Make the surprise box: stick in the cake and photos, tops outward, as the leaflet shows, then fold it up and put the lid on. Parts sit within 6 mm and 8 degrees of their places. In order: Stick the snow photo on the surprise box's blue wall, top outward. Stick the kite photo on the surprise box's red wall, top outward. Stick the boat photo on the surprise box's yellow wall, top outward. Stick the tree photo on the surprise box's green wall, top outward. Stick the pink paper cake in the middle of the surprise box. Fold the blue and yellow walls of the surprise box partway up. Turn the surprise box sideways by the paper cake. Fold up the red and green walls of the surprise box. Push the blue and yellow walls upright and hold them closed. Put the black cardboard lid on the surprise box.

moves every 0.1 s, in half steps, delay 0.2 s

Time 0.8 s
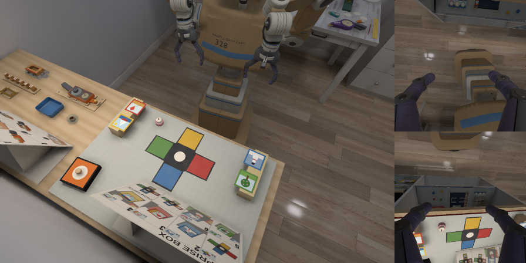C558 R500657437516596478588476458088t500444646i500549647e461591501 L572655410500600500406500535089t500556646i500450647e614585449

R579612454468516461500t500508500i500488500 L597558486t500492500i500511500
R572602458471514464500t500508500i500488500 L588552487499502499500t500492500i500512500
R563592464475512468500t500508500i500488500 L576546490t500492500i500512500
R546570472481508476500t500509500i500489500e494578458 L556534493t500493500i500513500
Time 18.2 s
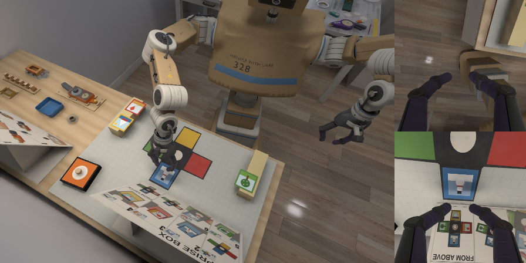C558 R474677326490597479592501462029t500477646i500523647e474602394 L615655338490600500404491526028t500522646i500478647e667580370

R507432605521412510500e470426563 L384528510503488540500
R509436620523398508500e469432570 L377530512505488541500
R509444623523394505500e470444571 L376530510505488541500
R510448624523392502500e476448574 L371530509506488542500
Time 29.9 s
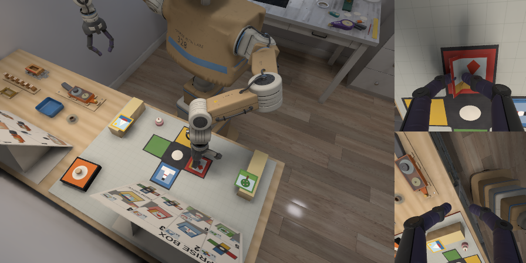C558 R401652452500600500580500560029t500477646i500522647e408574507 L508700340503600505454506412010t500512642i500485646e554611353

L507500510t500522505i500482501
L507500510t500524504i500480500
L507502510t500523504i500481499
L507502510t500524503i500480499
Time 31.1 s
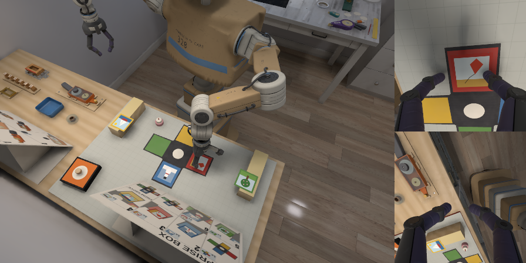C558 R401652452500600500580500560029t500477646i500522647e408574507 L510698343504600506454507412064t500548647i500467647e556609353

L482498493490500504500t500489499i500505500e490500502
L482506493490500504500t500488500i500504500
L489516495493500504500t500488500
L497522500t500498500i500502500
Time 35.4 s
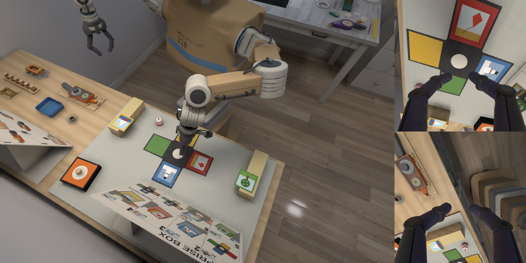C558 R401652452500600500580500560029t500477646i500522647e408574507 L485677348477597512504513401027t500522646i500479647e553603355

L372494563556420523500
L376494558558424520500
L390496553555436518500
L407496547550446515500
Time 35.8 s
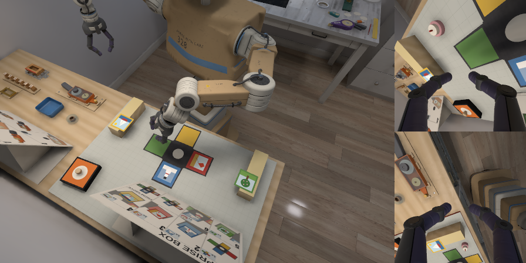C558 R401652452500600500580500560029t500477646i500522647e408574507 L458676362452584526551550430027t500522646i500478647e546615354

L434498534537462511500
L458498520526476508500
L480498512514488505500
L494498506
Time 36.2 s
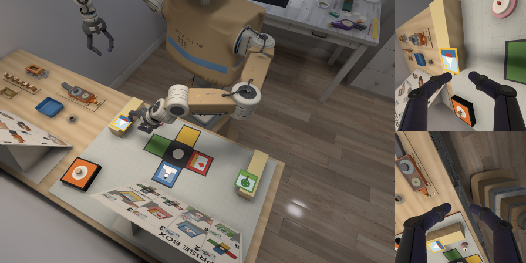C558 R401652452500600500580500560029t500477646i500522647e408574507 L442676369438572532563569465027t500522646i500478647e540625355

hold
hold
hold
hold
L496504504
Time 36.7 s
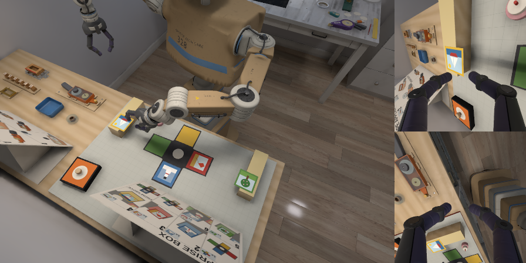C558 R401652452500600500580500560029t500477646i500522647e408574507 L441676370437571532563571468027t500522646i500478647e540626355

L489512509
L480524514
L473532519
L471536522500502500500
L469534520
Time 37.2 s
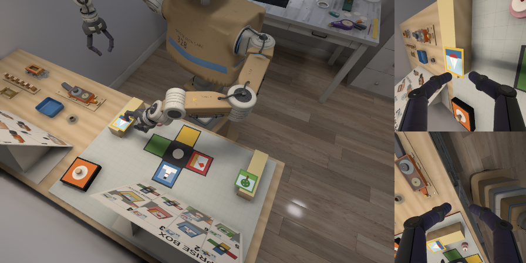C558 R401652452500600500580500560029t500477646i500522647e408574507 L437680372437571532563571468027t500522646i500478647e536629357

L475528517
L482518513t500496500i500505500
L493506507
L499500504t500496500i500505500
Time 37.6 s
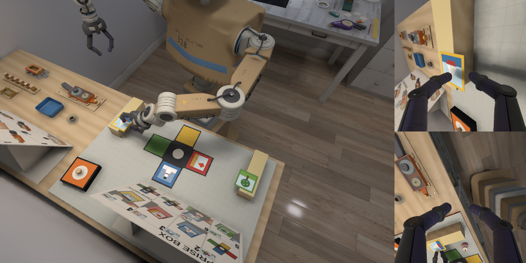C558 R401652452500600500580500560029t500477646i500522647e408574507 L431687376438571533563571467027t500522646i500478647e530632360

Lt500496500i500505500
L501496501t500496500i500505500
L501494501t500496500i500505500
Lt500496500i500505500
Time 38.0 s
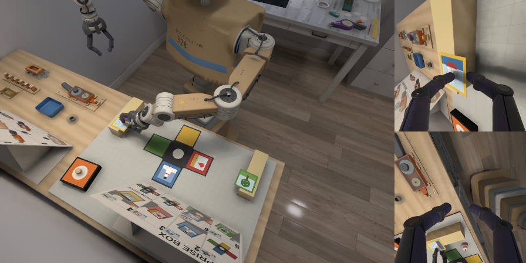C558 R401652452500600500580500560029t500477646i500522647e408574507 L430687376437571533563571467015t500516646i500485647e529632361

Lt500496500i500505500
L503496503t500496500i500505500
Lt500496500i500506500
Lt500496500i500500499
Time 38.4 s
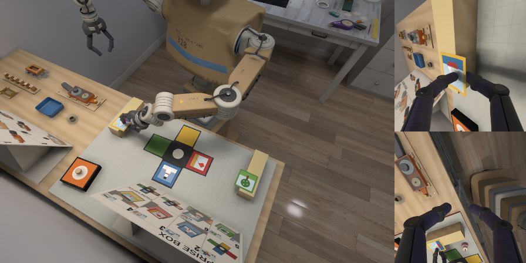C558 R401652452500600500580500560029t500477646i500522647e408574507 L430687376437571533563571467005t500511646i500490647e529632361

Lt500499500i500503499
Lt500497498i500508496
L501496501t500495497i500512495
L501492501
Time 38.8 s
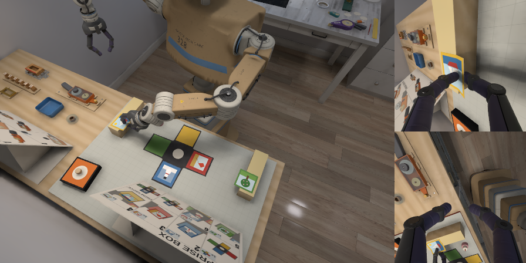C558 R401652452500600500580500560029t500477646i500522647e408574507 L430687376437571533563571467001t500509646i500491647e529632361

L500480503
L496468504
L493460507
L492458509
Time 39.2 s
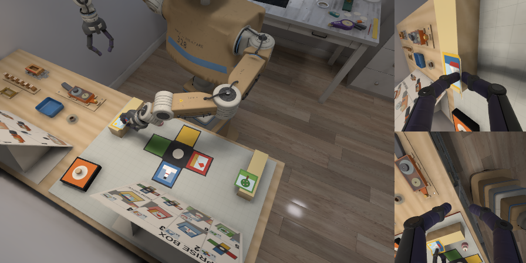C558 R400652452500600500580500560029t500477646i500522647e408574507 L429685377437571533563571467000t500507645i500493646e528630361

L497458506
L504458501
L515460496e507470493
L522462491e515474493
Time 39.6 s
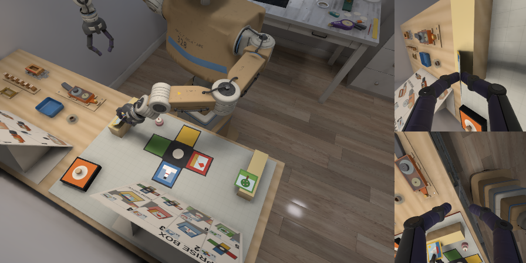C558 R400652452500600500580500560029t500477646i500522647e408574507 L428676378437571533563571467000t500507645i500494646e527625362

L528468488
L531476488500502500500
L535488487494506500500
L538494487487512499500
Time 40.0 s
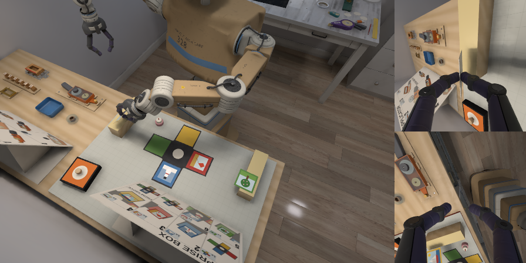C558 R401652452500600500580500560029t500477646i500522647e408574507 L432670376437571533563571467000t500507645i500494646e532621359

L542500491479522499500
L548502494469530498500
L555504495460542498500
L558504495453552496500
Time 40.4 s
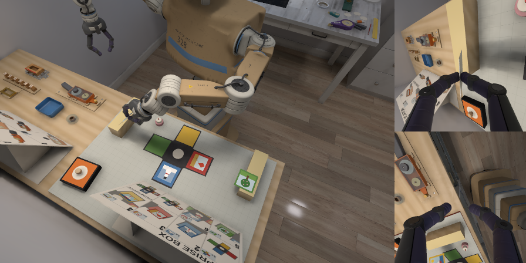C558 R401652452500600500580500560029t500477646i500522647e408574507 L440669373441575531558566452000t500507645i500494646e537618357

L562506496449562492500
L566506498448572491500
L568508499447582488500
L571510499447588485500e492442523
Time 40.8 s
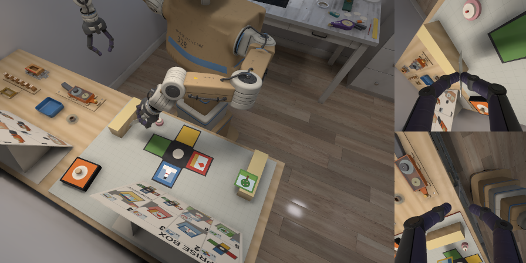C558 R401652452500600500580500560029t500477646i500522647e408574507 L450671371452584525537546419000t500507645i500494646e539611357

L572510500450596482500
L572510500456602479500
L571510502463604475500
L569510503468604472500
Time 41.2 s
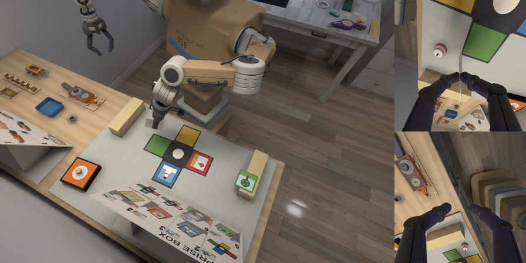C558 R401652452500600500580500560029t500477646i500522647e409574507 L465674370473595515481510402000t500507645i500494646e539600361

L567510503477604469500
L564510503484600468500
L561510503490596468500e462472542
L558510503494592466500
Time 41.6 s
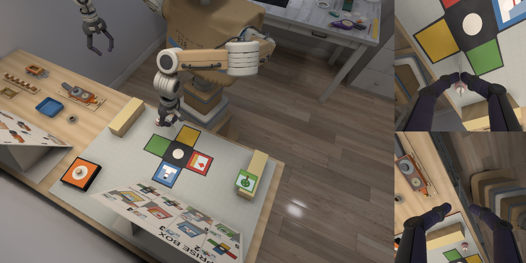C558 R401652452500600500580500560029t500477646i500522647e409574507 L481677369502600502415502448000t500507645i500494646e533590369

L551510505499580466500
L544508504502570469500
L538506501505558474500
L534506502505548477500
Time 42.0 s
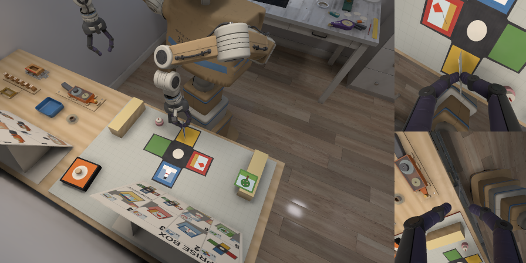C558 R401652452500600500580500560029t500477646i500522647e409574507 L492679370521597491402521501000t500507645i500494646e528587375

L525504502505534483500
L516500501504520490500
L508498500501510496500
hold
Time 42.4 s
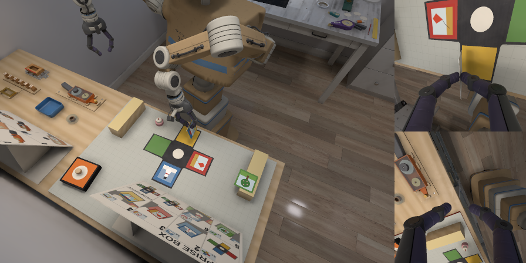C558 R401652452500600500580500560029t500477646i500522647e408574507 L499680370533593485414536535000t500507645i500494646e524586380

L503498500500500500500
hold
L503500503
L500512503
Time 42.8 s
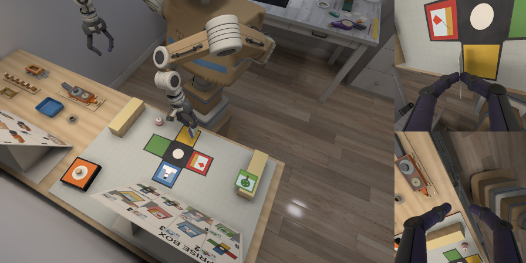C558 R401652452500600500580500560029t500477646i500522647e408574507 L499680369534593484416537539000t500507645i500494646e523586380

L499526504
L496538504
L493540504
L492532506
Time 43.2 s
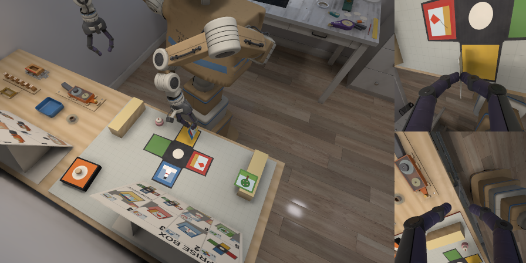C558 R401652452500600500580500560029t500477646i500522647e408574507 L499684370534593484416538539000t500507645i500494646e521589380

L492522506500500503500
L492518506500500506500
L490516507502500507500
L489516509504500510500
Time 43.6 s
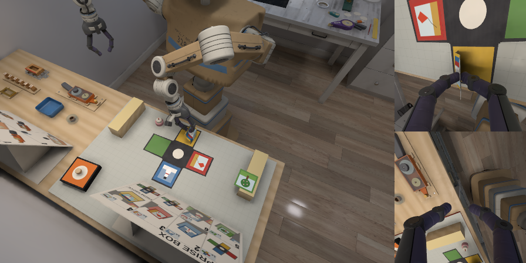C558 R400652452500600500580500560029t500477646i500522647e408574507 L496691371533593484416537539000t500508645i500494646e518593379

L487518507506500511500
L492518506504500513500
L493518504507500515500t500496499i500506498
L497514503509500520500t500499499i500502499
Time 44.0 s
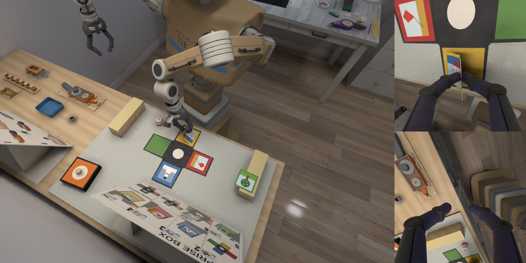C558 R401652452500600500580500560029t500477646i500522647e408574507 L493695372527595487414530540000t500508645i500495646e519596376

L501512501510500524500t500501500i500499500
L504510501512500528500t500503500i500497500
L506508500513500530500t500505500i500494500
L503506500512500528500e569522452
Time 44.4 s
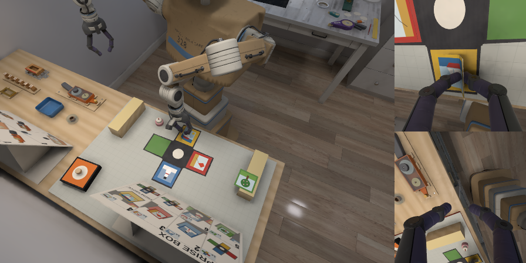C558 R401652452500600500580500560029t500477646i500522647e408574507 L492699373513599493410515542000t500510646i500495645e529597368

L501504501510500521500t500505500i500490502
L499502501506500514500t500507501i500488503
L497500503504500507500t500511501i500483504
L494500503t500512501i500481504
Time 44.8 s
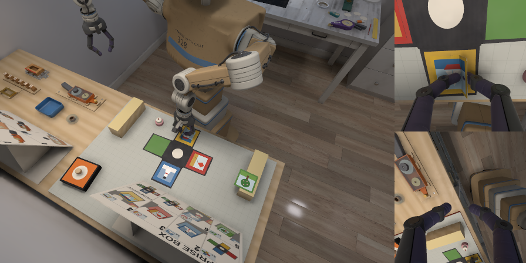C558 R401652452500600500580500560029t500477646i500522647e409574507 L492700373496600502409495542004t500513645i500493643e540600360

L493500504t500513501i500477505
L494500506t500512500i500474505
L494500506t500513500i500472505
L494500506t500509500i500472505
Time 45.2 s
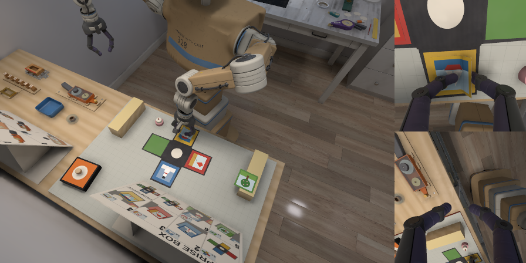C558 R401652452500600500580500560029t500477646i500522647e409574507 L490700373494600503409493542021t500523646i500486643e540600360

L500502503t500501500i500474503
L501504501500500500500t500496500i500477502
L501506501t500499500i500490502
L500506503t500497499i500506500
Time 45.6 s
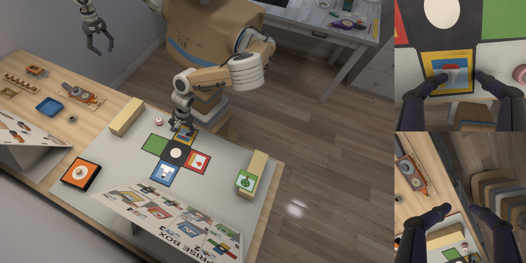C558 R400652452500600500580500560029t500477646i500522647e409574507 L489699374494600503409493542046t500533646i500470645e539600361

L500504503t500496499i500513499
L500490503500500503500i500514499
L500476500501500504500t500499500i500509500
L504476493500500500500t500497500i500508500
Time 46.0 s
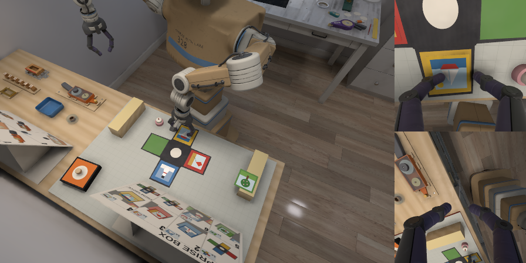C558 R401652452500600500580500561029t500477646i500522647e409575507 L488699375494600503409494542040t500528645i500471645e538600361

L510490487498500493500t500495499i500506499
L512500481496500490500t500497501i500499502
L511504483494500489500t500500501i500499501
L508516489t500497500i500504500
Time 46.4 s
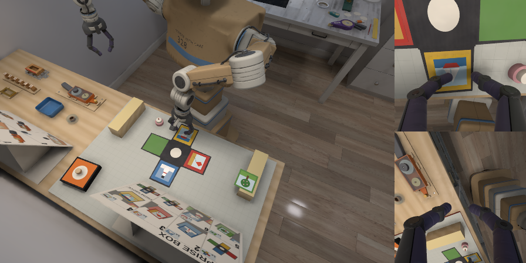C558 R401652452500600500580500560029t500477646i500522647e409574507 L489696373496600502409495542026t500524645i500481644e538598362

L504524496t500499501i500498501
L503516500
hold
L507496504t500502501i500495501
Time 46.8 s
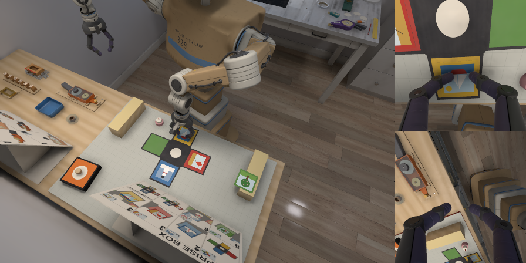C558 R401652452500600500580500560029t500477646i500522647e409574507 L490699370500600500409500542024t500522645i500481646e536600362

L513486510i500495501
L526486519t500502500
L536492526t500501500i500499500
L529506519
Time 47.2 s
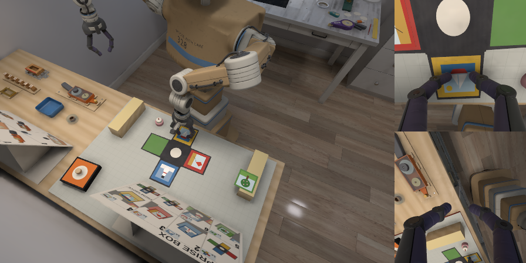C558 R401652452500600500580500560029t500477646i500522647e409574507 L491698371500600500409500542030t500523646i500477647e538598362

L513516507i500501500
L504512501
L501504501
L499492499t500499500
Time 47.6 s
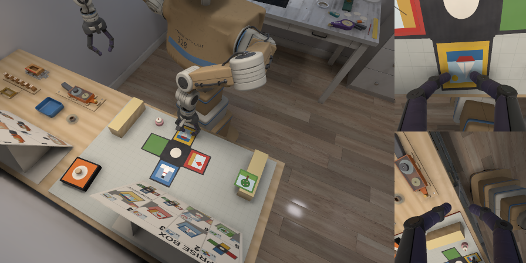C558 R401652452500600500580500560029t500477646i500522647e409574507 L496699374499600500409500542031t500524646i500476646e540599361

L496476496
L491464494
L493462496
L496474499
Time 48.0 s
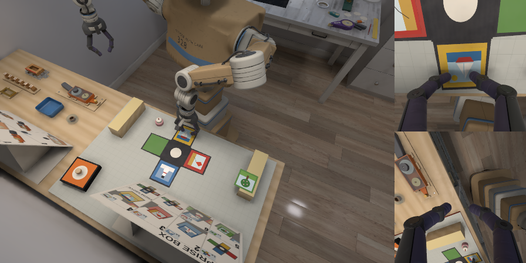C558 R401652452500600500580500560029t500477646i500522647e409574507 L495697374500600500409500542029t500523646i500477647e540598361

hold
hold
hold
hold
R507500493499504499500 L503462500i500501500
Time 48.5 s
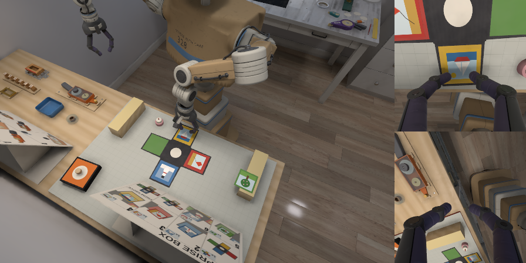C558 R401652452500600500580500560029t500477646i500522647e409574507 L494693373500600500409500542029t500523646i500477647e541595362

R514502483496510496500 L503428500
R522504466493520493500 L503420500500496500500
R530508451490528490500 L507434498500486500500e516462518
R539514434487536485500 L510444493500470500500
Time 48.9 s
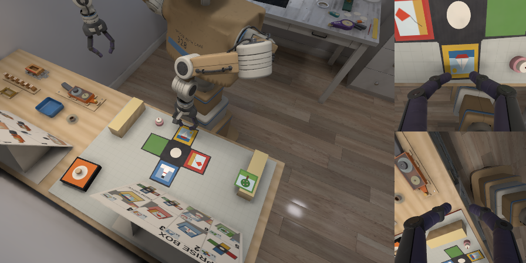C558 R403653448503600497584499554029t500477646i500522647e408576505 L494682373500600500409500541028t500523646i500478647e544589364

R544518423486542480500 L517448488501454499500
R548520413487548476500 L521452484501438499500
R554520404487552473500 L527454481500422500500
R558522397488554469500 L531456477500410500500
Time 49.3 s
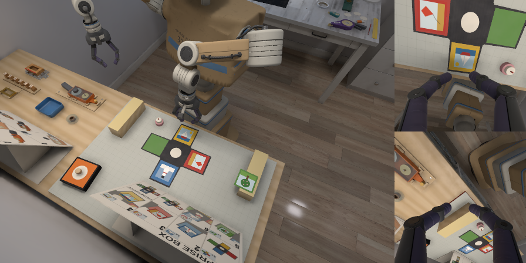C558 R411657431514598486596491528029t500477646i500522647e404582497 L497671370500600500401500510028t500523646i500478647e550584366

R562524393487556465500 L532458475501404499500e531480508
R563526392490556462500 L534460474501398499500e530478512
R561524394492554459500 L534462474500394500500e530476515
R559524396495552459500 L535466473500392500500e527484509
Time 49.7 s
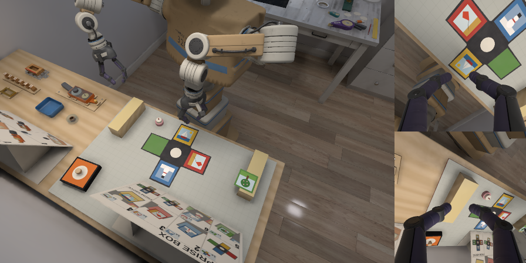C558 R424662408528592471594468490029t500477646i500522647e401593485 L503662365499600500417500444028t500523646i500478647e558580367

R555522400495548459500 L534468474501396499500e523486511
R551522407497542460500 L531472477501402499500e517488511
R547520417499538463500 L528476480499410499500e514494505
R540514430500532469500 L525480483499422499500e510498501
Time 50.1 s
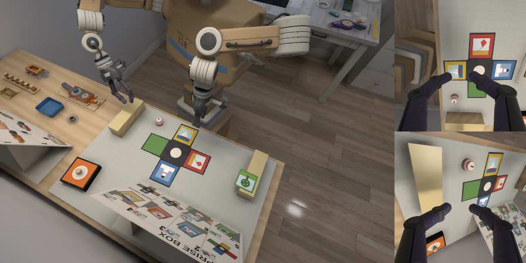C558 R435667386541581458572443461029t500477646i500522647e402606473 L510656359499600500479500402028t500523646i500478647e564577369

R533512443498526473500 L522484486500436500500e506490508
R525508460500518480500 L515486490500454500500e502490510
R515504476500512486500 L508490497500470500500e496496504
R507500490 L504494501500484500500
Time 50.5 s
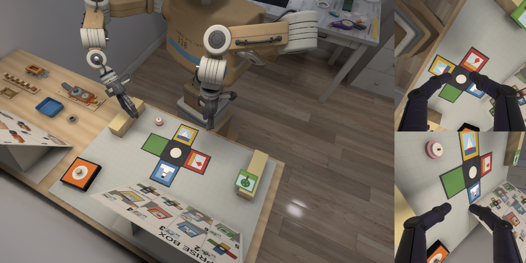C558 R443670373547572450551431449029t500477646i500522647e406614465 L514653355499600500526500403028t500523646i500478647e568575371

L501496501
R500498503
hold
hold
hold
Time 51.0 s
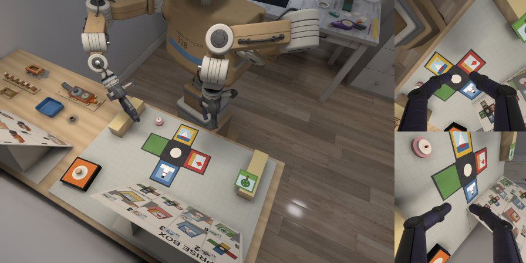C558 R443671371548571448548429448029t500477646i500522647e406616465 L515652354499600500533500406028t500523646i500478647e568575371

R500496506
R497496506 L500498506
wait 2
R501498504
hold
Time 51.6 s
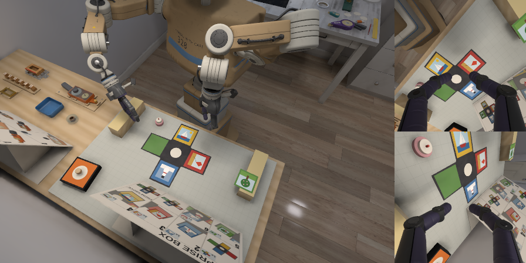C558 R443670372548571448548429448029t500477646i500522647e406616465 L514652355499600500533500406028t500523646i500478647e568575371

B500503503
B500512510
B500525521
L508500497500500500500 B499538532
L510500496 B499549541
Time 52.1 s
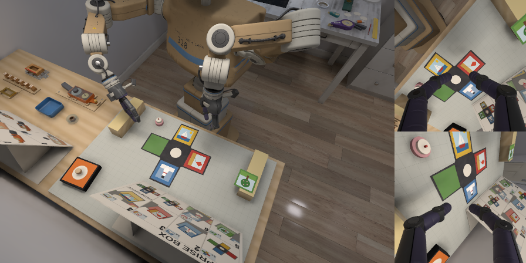C558 R447671369549570449549429449029t500477646i500522647e410616458 L518652353500600500535500406028t500523646i500478647e575575369

B498557548
B498562552
B497565554
B498563553
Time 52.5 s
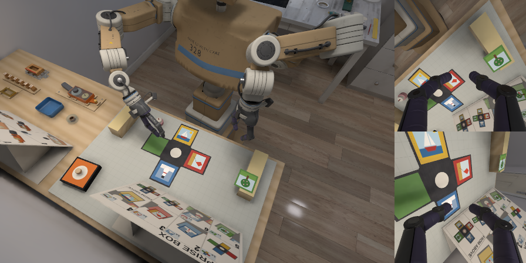C558 R473671350554571455554429454029t500477646i500522647e425616438 L546652342500600500544500410028t500523646i500478647e597575365

B498558549
B498553545
B498542535
B499530525
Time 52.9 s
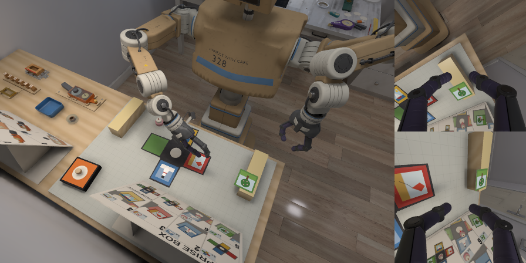C558 R518671327561571465561430464029t500477646i500522647e458616404 L592652332500600500559500419028t500523646i500478647e641575363

B500515513
hold
hold
hold
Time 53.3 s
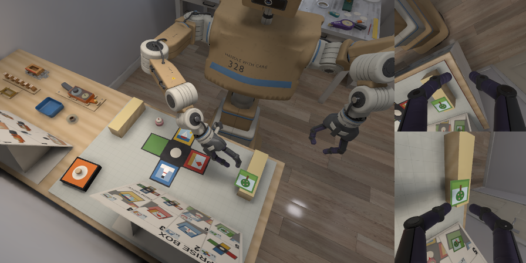C558 R536670321563571469564430468029t500477646i500522647e467616396 L609652330499600500564500423028t500523646i500478647e652575364

hold
hold
hold
hold
